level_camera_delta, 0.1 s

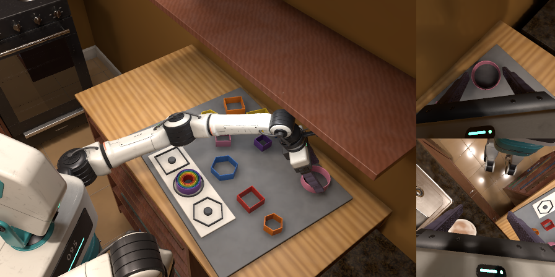R -94 738 207, 0 100 0, 21 0 98, 128. L 327 958 690, 52 85 -3, -5 0 -100, 97. Base. Camera 1911, 0 75 66, 100 0 0

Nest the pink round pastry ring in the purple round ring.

R500500500 L500514500500500500487 B500500500
